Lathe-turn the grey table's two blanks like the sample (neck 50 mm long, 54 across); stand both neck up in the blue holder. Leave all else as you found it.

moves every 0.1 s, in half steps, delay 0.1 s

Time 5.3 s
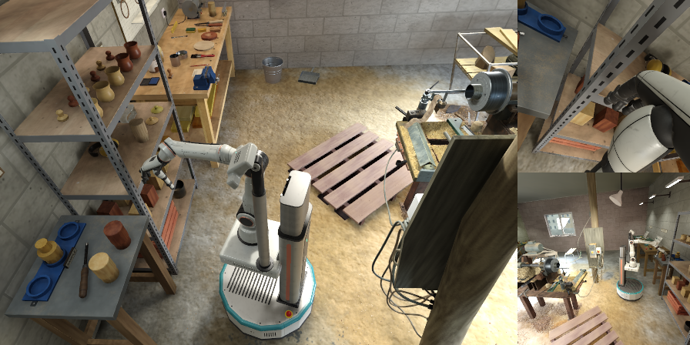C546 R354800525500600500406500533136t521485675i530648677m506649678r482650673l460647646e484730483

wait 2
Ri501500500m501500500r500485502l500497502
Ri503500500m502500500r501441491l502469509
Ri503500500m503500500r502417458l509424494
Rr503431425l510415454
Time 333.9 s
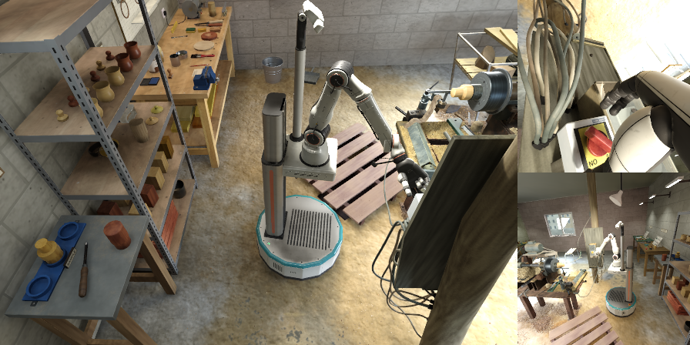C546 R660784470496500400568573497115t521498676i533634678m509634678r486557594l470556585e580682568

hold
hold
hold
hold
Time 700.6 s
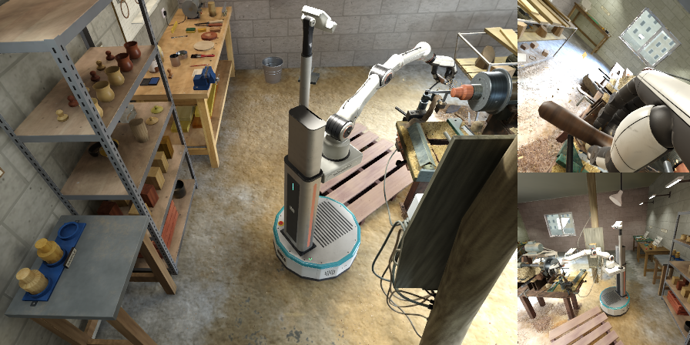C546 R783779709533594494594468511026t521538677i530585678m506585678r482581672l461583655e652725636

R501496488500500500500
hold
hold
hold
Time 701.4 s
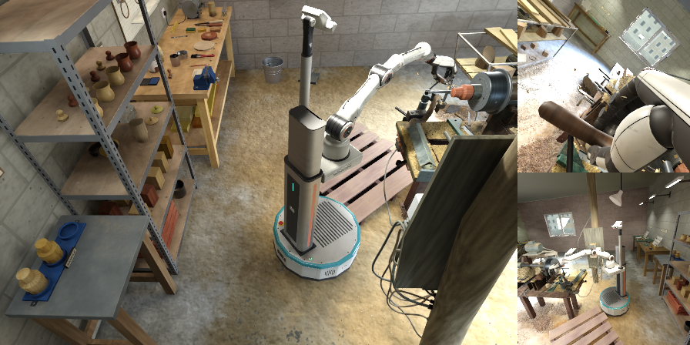C546 R783779709533594494594468511026t521538677i529585678m507585678r482581672l461583655e652725636

hold
hold
hold
hold
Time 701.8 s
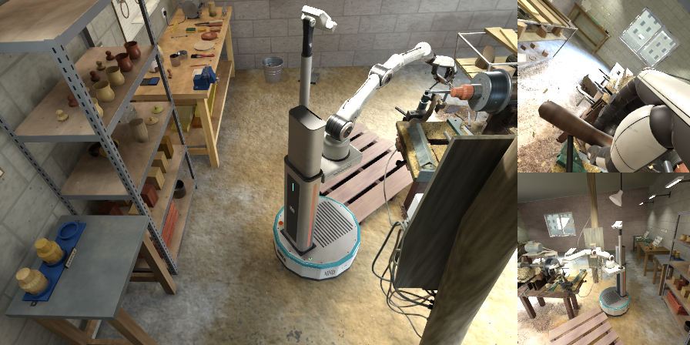C546 R783779709533594494594468511026t521538677i529585678m507585678r482581672l461583655e651725636

hold
hold
hold
hold
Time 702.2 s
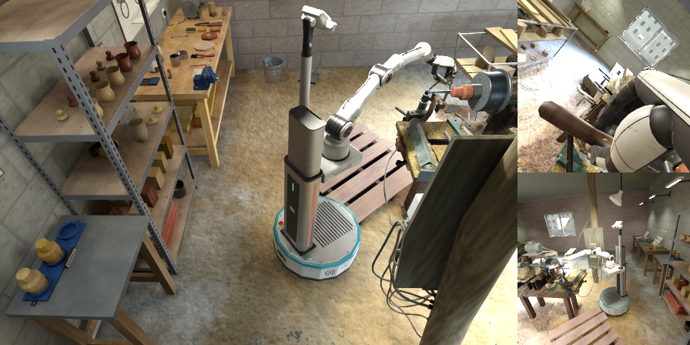C546 R783779709533594494594468511026t521538677i529585678m507585678r482581672l461583655e652725636

hold
hold
R501494488
hold
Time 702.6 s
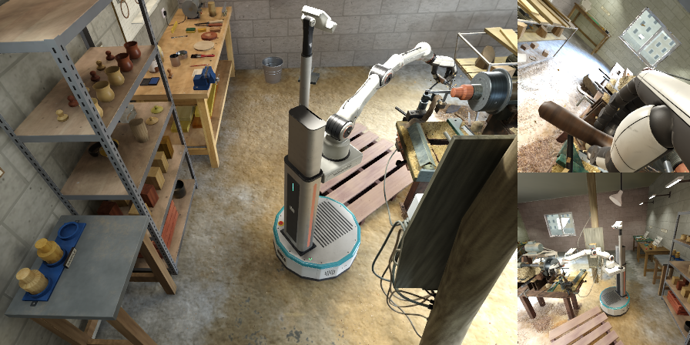C546 R783779709533594494594468511026t521538677i529585678m507585678r482581672l461583655e651725636

hold
hold
hold
hold
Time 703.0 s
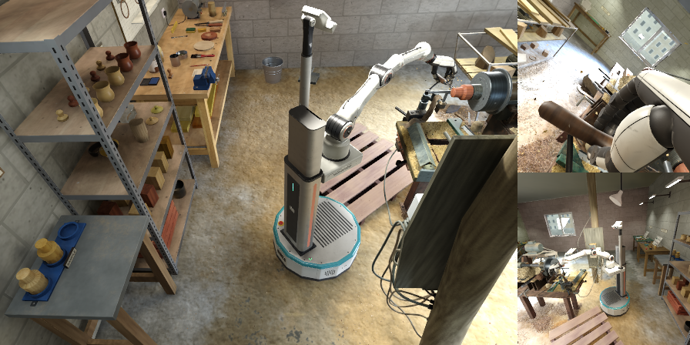C546 R783779709533594494594468511026t521538677i529585678m507585678r482581672l461583655e652725636

hold
hold
hold
hold
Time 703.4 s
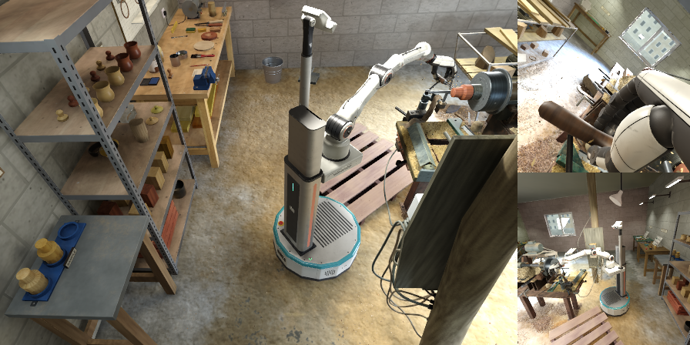C546 R783779709533594494594468511026t521538677i529585678m507585678r482581672l461583655e652725636

hold
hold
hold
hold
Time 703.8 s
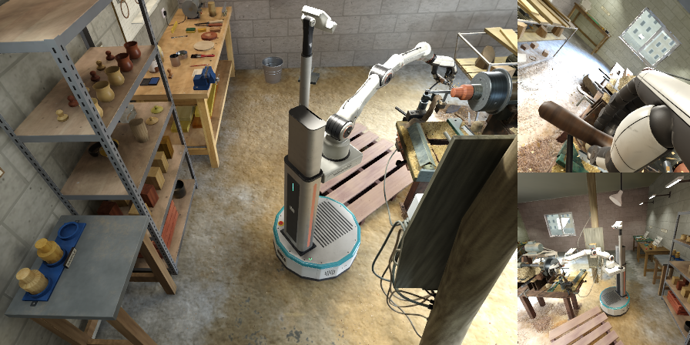C546 R783779709533594494594468511026t521538677i529585678m507585678r482581672l461583655e652725636

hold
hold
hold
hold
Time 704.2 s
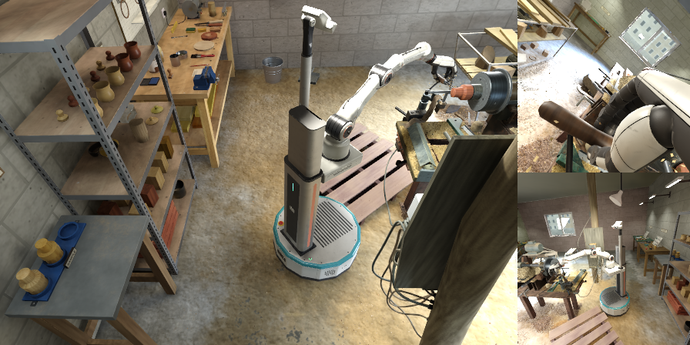C546 R783779709533594494594468511026t521538677i529585678m507585678r482581672l461583655e652725636

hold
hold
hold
R503494487500502500500
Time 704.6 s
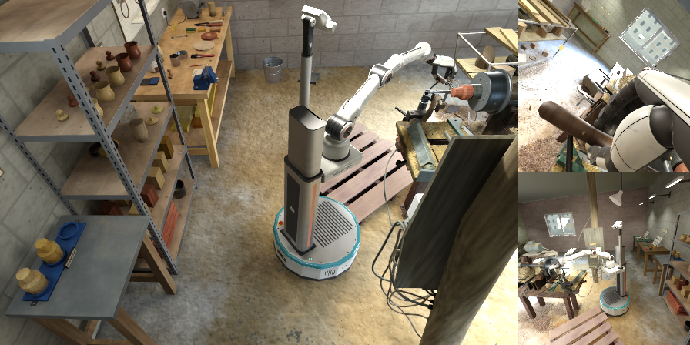C546 R783779709533594494594468511026t521538677i529585678m507585678r482581672l461583655e652725636

hold
R501496488500500500500
hold
hold
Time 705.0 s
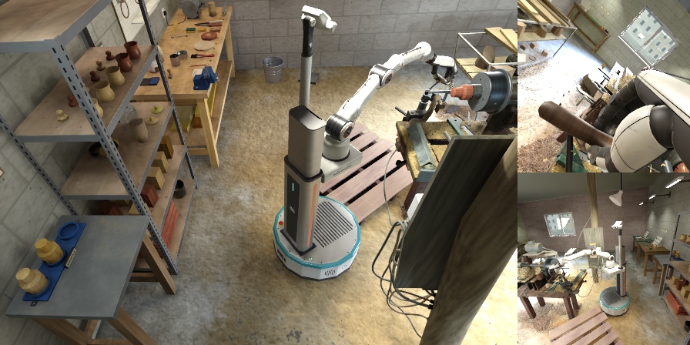C546 R783779709533594495594468511026t521538677i529585678m507585678r482581672l461583655e652725636

hold
hold
hold
hold
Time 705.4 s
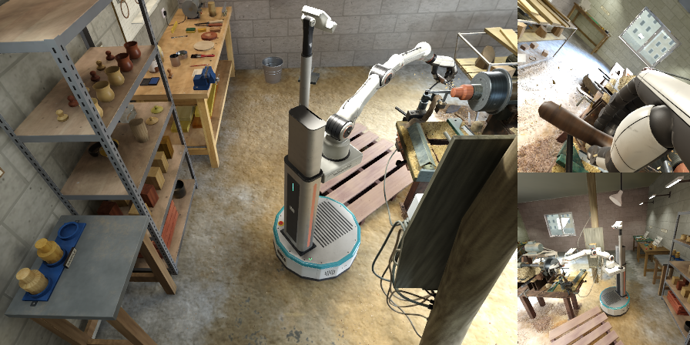C546 R783779709533594495594468511026t521538677i529585678m507585678r482581672l461583655e652725636

hold
hold
hold
hold
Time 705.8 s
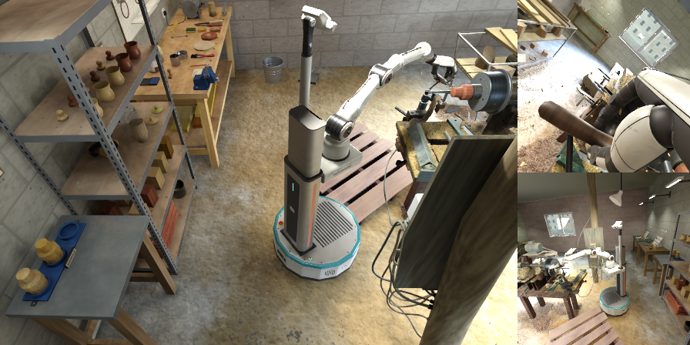C546 R783779709533594495594468511026t521538677i529585678m507585678r482581672l461583655e652725636

hold
hold
hold
hold
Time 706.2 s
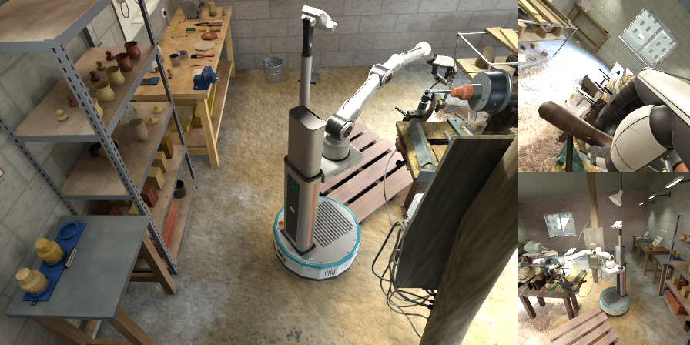C546 R783779709533594495594468511026t521538677i529585678m507585678r482581672l461583655e652725636

hold
hold
R500494487
hold
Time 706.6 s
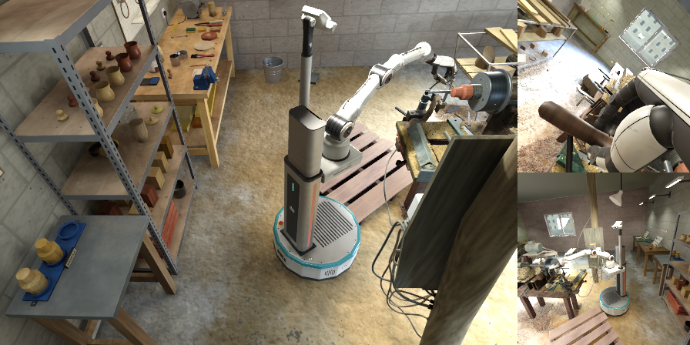C546 R783779709533594495594468511026t521538677i529585678m507585678r482581672l461583655e651724636

hold
hold
hold
hold
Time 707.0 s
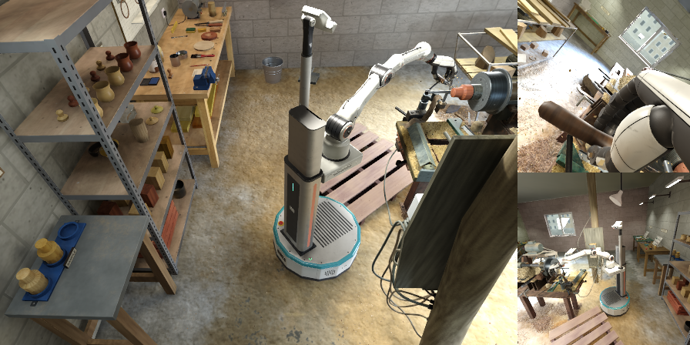C546 R783779709533594495594468511026t521538677i529585678m507585678r482581672l461583655e651724636

hold
hold
hold
hold
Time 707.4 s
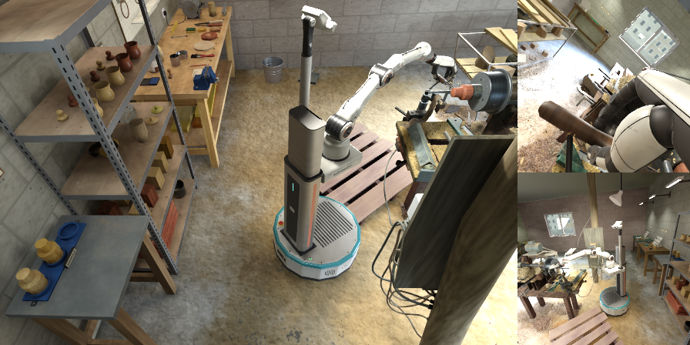C546 R783779709533594495594468511026t521538677i529585678m507585678r482581672l461583655e651724636

hold
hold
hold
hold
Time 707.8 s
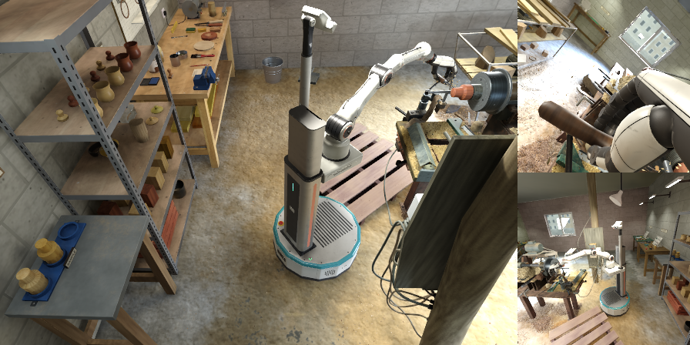C546 R783779709533594495594468511026t521538677i529585678m507585678r482581672l461583655e651724636

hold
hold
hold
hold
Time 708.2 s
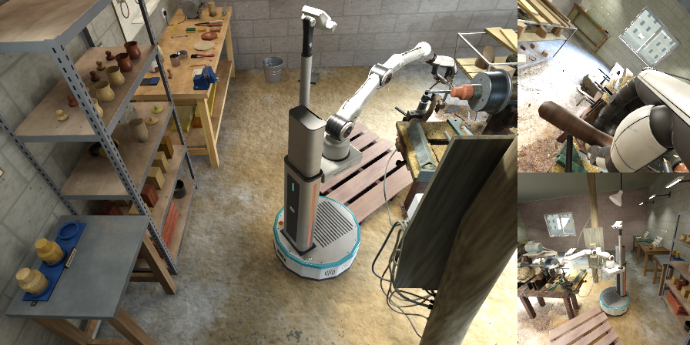C546 R783779709533594495594468511026t521538677i529585678m507585678r482581672l461583655e651724636

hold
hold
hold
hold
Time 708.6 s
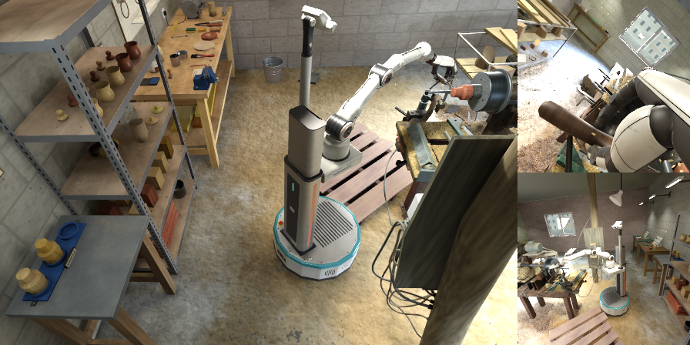C546 R783779709533594495594468511026t521538677i529585678m507585678r482581672l461583655e651724636

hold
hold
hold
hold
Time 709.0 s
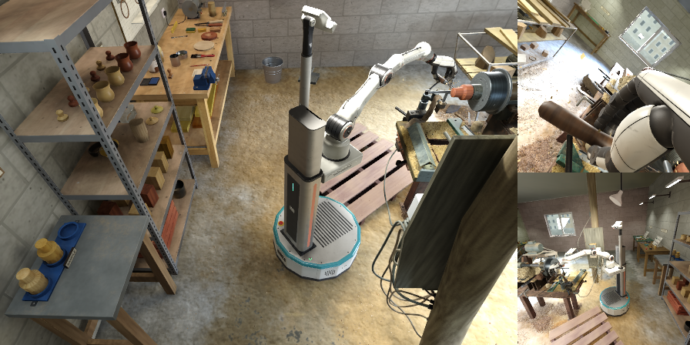C546 R783779709533594495594468511026t521538677i529585678m507585678r482581672l461583655e651724636

Ri500486495
hold
hold
hold
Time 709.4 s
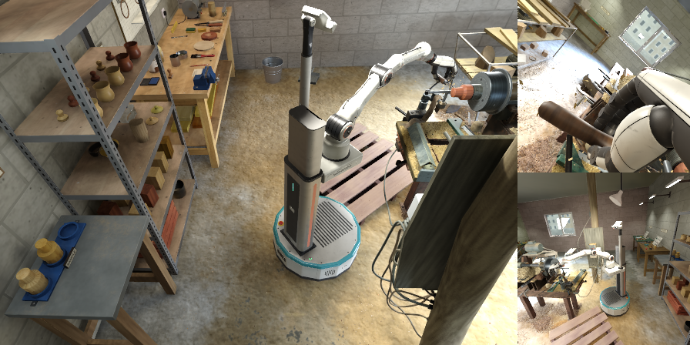C546 R783779709533594495594468511026t521538677i530585678m507585678r482581672l461583655e651724636

hold
R503496487
hold
hold
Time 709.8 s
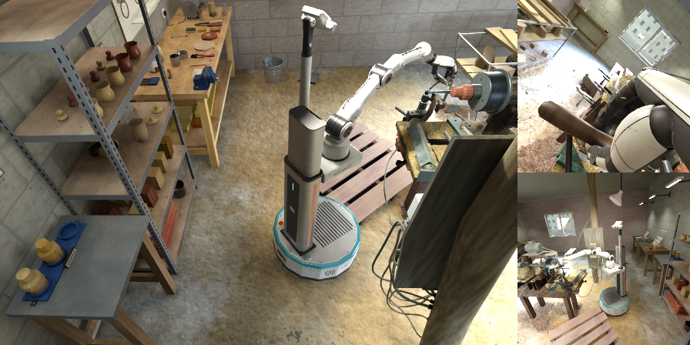C546 R783779709533594495594468511026t521538677i530585678m507585678r482581672l461583655e651724636

hold
hold
hold
hold
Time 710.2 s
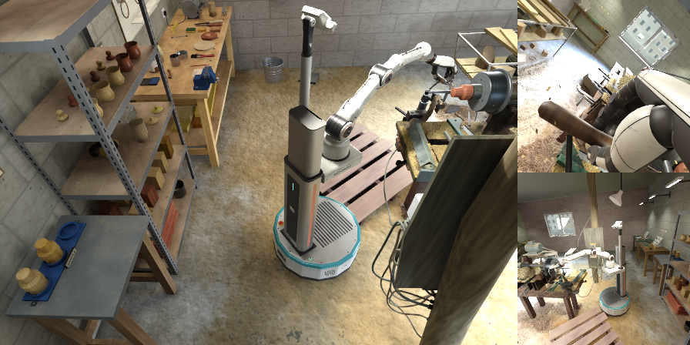C546 R783779709533594495594468511026t521538677i530585678m507585678r482581672l461583655e652724636

hold
hold
hold
hold
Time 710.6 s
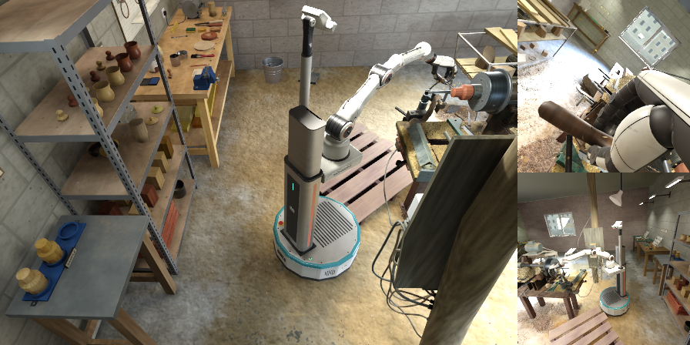C546 R783779709533594495594468511026t521538677i530585678m507585678r482581672l461583655e652724636

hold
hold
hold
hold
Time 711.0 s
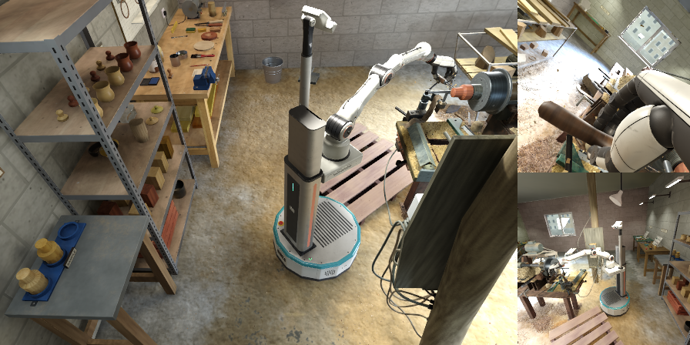C546 R783779709533594495594468511026t521538677i530585678m507585678r482581672l461583655e652724636

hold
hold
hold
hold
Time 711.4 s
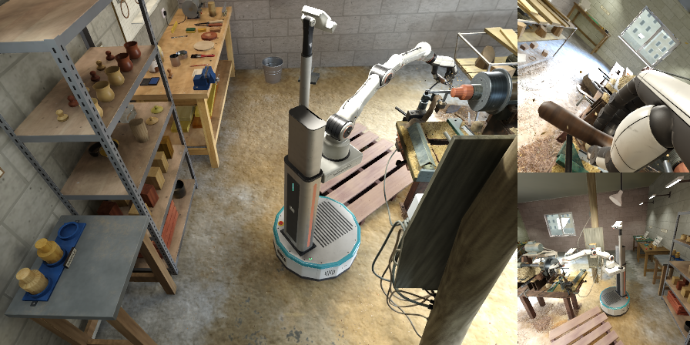C546 R783779709533594495594468511026t521538677i530585678m507585678r482581672l461583655e652724636

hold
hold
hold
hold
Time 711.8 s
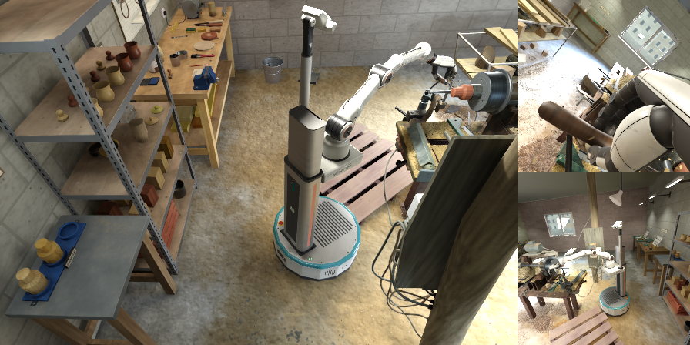C546 R783779709533594495594468511026t521538677i530585678m507585678r482581672l461583655e652724636

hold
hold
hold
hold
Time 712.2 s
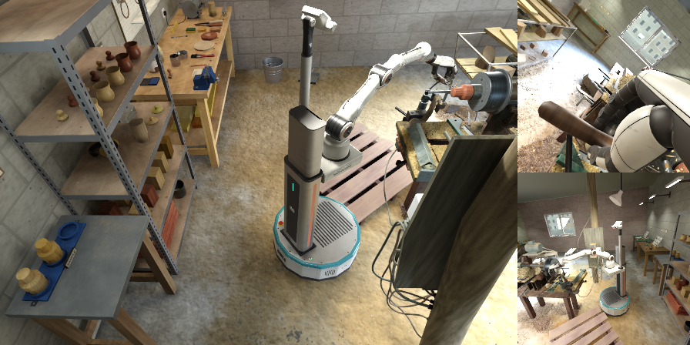C546 R783779709533594495594468511026t521538677i530585678m507585678r482581672l461583655e652724636

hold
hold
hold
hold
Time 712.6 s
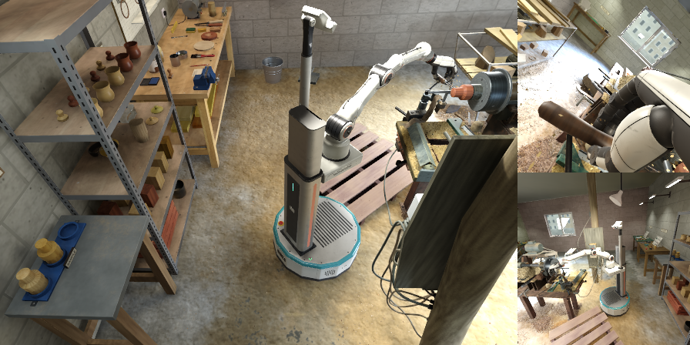C546 R783779709533594495594468511026t521538677i530585678m507585678r482581672l461583655e652724636

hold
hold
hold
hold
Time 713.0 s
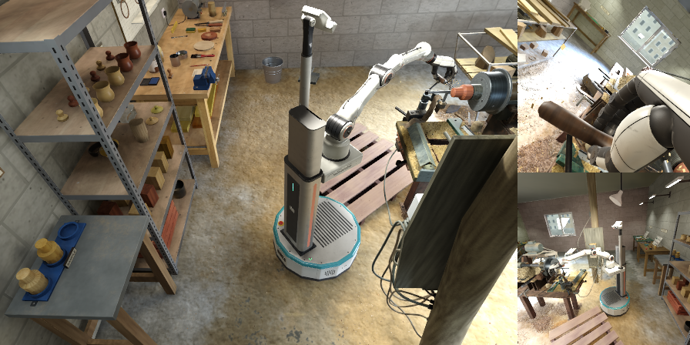C546 R783779709533594495594468511026t521538677i530585678m507585678r482581672l461583655e652724636

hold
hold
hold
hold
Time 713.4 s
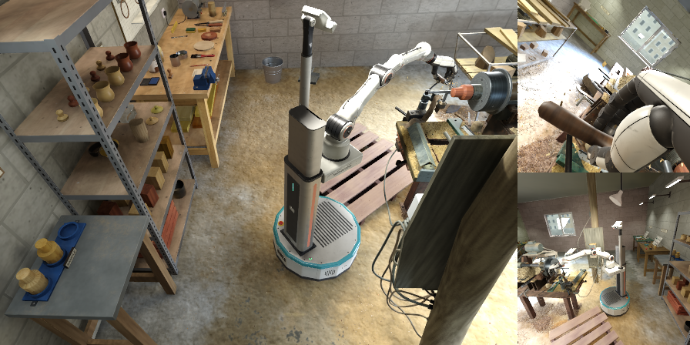C546 R783779709533594495594468511026t521538677i530585678m507585678r482581672l461583655e652724636

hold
R500494487
hold
R500494487500502500500
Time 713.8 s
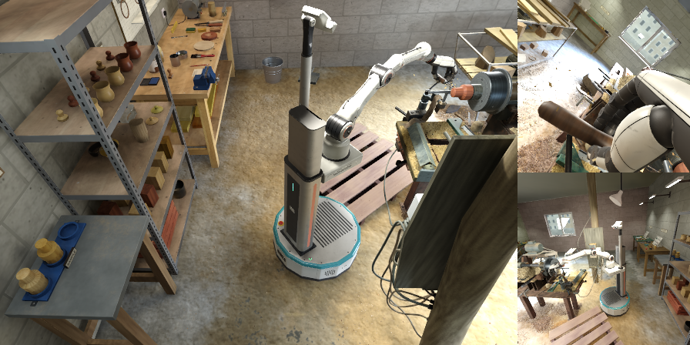C546 R783779709533594495594468511026t521538677i530585678m507585678r482581672l461583655e651724636

R501496488
R501496488
hold
hold
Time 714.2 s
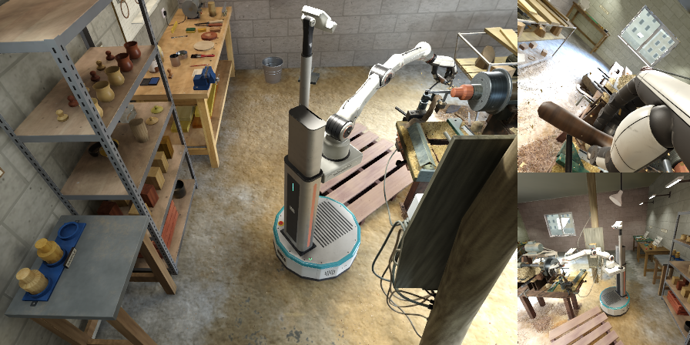C546 R783779709533594495594468510026t521538677i530585678m507585678r482581672l461583655e651724636

hold
hold
hold
hold
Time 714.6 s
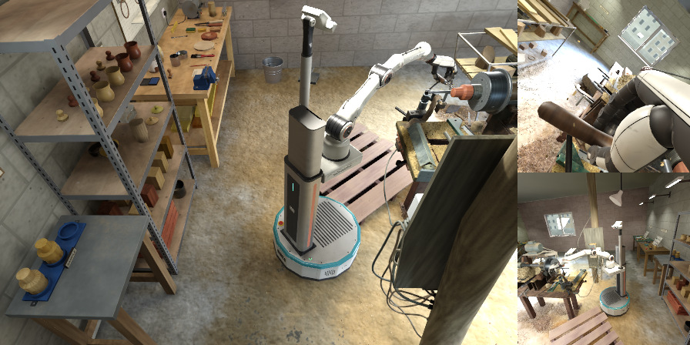C546 R783779709533594495594468510026t521538677i530585678m507585678r482581672l461583655e651724636

Rt496528491i499487495m499488494
hold
hold
hold
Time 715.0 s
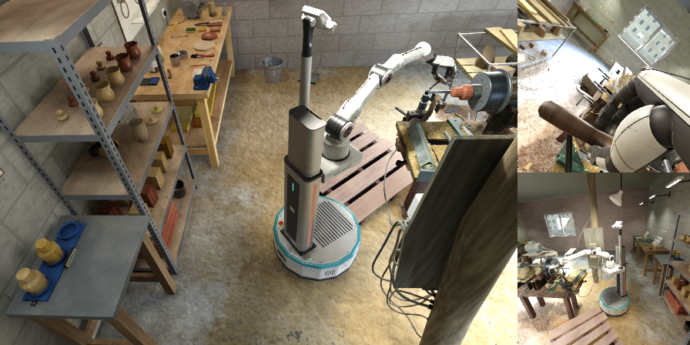C546 R783779709533594495594468510026t521538676i530586678m506585678r482581672l461583655e651724636

hold
hold
hold
hold
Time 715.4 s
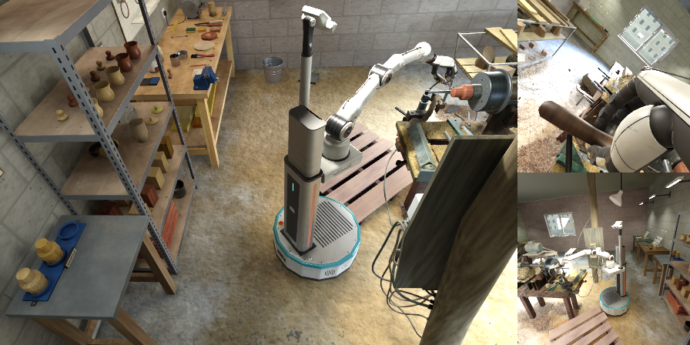C546 R783779709533594495594468510026t521538676i530586678m506585678r482581672l461583655e651724636

hold
hold
hold
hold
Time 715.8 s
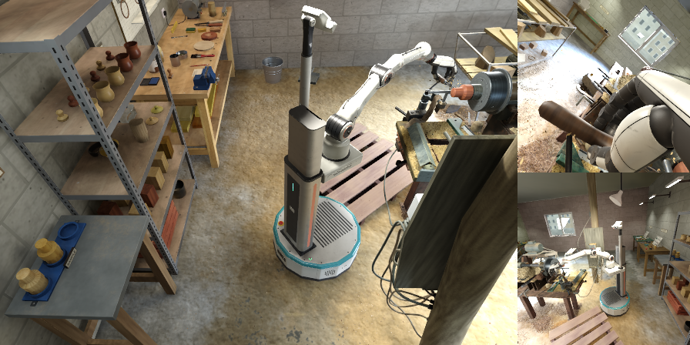C546 R783779709533594495594468510026t521538676i530586678m506585678r482581672l461583655e651724636

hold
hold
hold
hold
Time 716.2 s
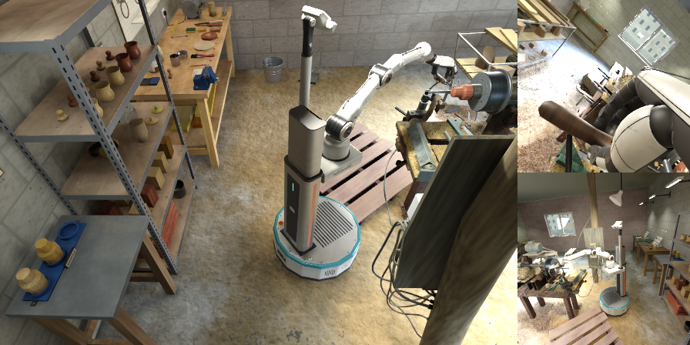C546 R783779708533594495594468510026t521538676i530586678m505585678r482581672l461583655e651724636

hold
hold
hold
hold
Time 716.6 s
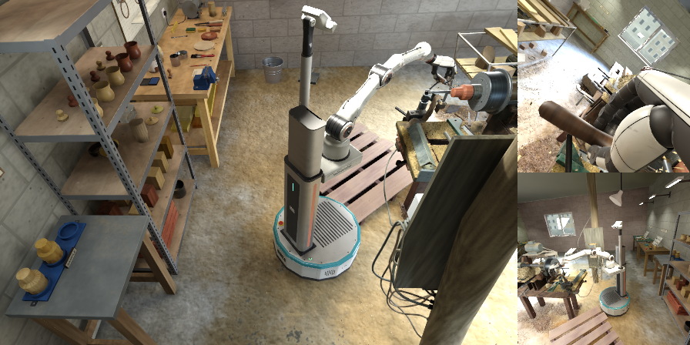C546 R783779708533594495594468510026t521538676i530586678m505585678r482581672l461583655e651724636

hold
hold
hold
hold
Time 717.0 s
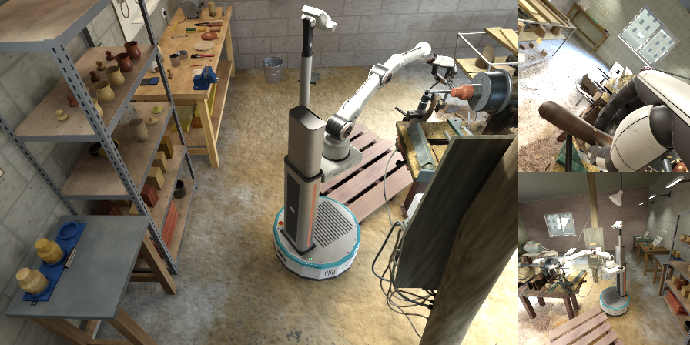C546 R783779708533594495594468510026t521538676i530586678m505585678r482581672l461583655e651724636

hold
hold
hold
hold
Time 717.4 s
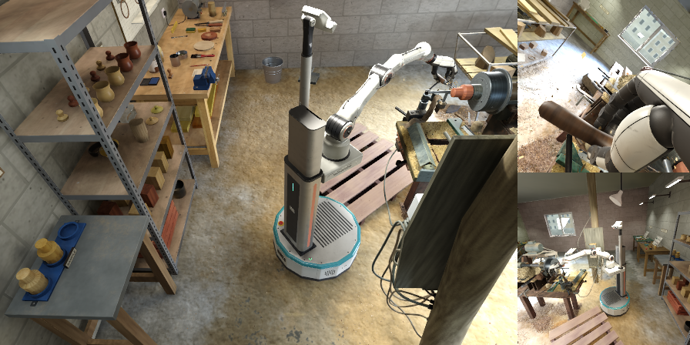C546 R783779708533594495594468510026t521538676i530586678m505585678r482581672l461583655e651724636

Rt495527492m501489495r501497499
hold
hold
hold
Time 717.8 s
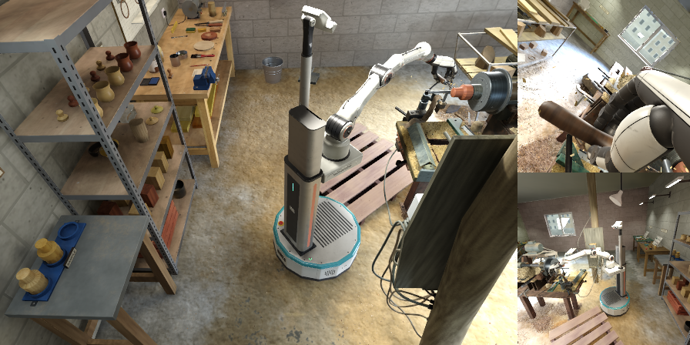C546 R783779708533594495594468510026t521538676i530586677m506585678r483581672l461583655e651724636

hold
hold
hold
hold
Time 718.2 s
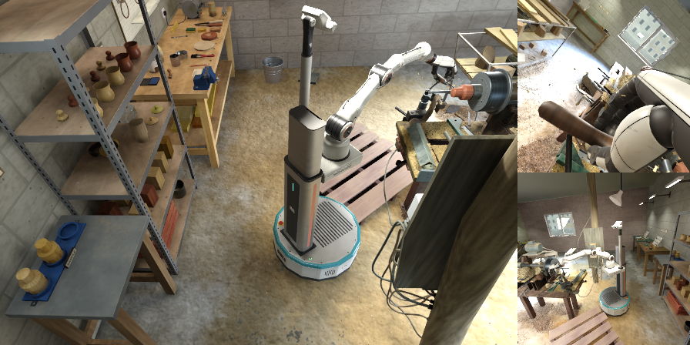C546 R783779708533594495594468510026t521538676i530586677m506585678r483581672l461583655e651724636

hold
hold
hold
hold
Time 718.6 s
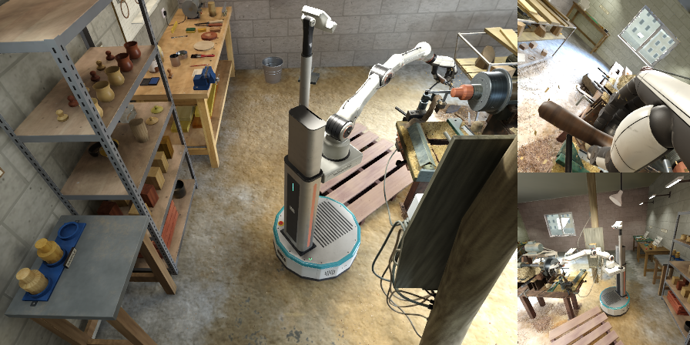C546 R783779708533594495594468510026t521538676i530586677m506585678r483581672l461583655e651724636

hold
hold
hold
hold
